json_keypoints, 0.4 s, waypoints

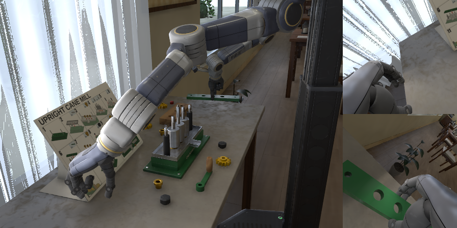R 287 -437 62, 0 0 -100, -4 -100 0, 44, tips 15 17 124, 23 76 125, 6 76 125, -10 41 57, -21 41 52. L 519 634 194, 0 0 -100, -100 0 0, 45, tips 15 -17 125, 24 -76 126, 6 -76 125, -10 -41 66, -21 -39 59. Base. Camera 241 1200 622, 15 -91 -37, -99 -15 -3
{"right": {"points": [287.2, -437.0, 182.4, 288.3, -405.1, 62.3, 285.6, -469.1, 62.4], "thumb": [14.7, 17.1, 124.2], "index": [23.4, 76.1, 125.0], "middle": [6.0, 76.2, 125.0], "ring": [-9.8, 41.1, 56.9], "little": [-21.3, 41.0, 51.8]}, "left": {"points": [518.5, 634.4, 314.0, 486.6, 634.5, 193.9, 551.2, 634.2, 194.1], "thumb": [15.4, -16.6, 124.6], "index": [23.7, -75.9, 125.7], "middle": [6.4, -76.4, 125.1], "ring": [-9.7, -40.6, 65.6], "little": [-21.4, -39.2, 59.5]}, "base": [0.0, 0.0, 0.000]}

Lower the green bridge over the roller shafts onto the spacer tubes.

{"right": {"points": [309.2, -352.4, 224.6, 304.4, -328.5, 104.5, 313.1, -377.0, 104.7], "thumb": [17.7, 49.8, 115.0], "index": [21.8, 58.6, 121.1], "middle": [6.2, 60.8, 120.6], "ring": [-10.2, 42.4, 55.9], "little": [-21.2, 41.9, 50.7]}, "left": {"points": [518.8, 634.9, 313.5, 486.7, 634.8, 193.4, 551.5, 634.5, 193.6], "thumb": [15.3, -16.9, 124.5], "index": [23.6, -75.9, 125.3], "middle": [6.3, -76.8, 125.0], "ring": [-9.8, -40.3, 65.7], "little": [-21.3, -39.2, 59.0]}, "base": [-0.1, 0.1, 0.000]}
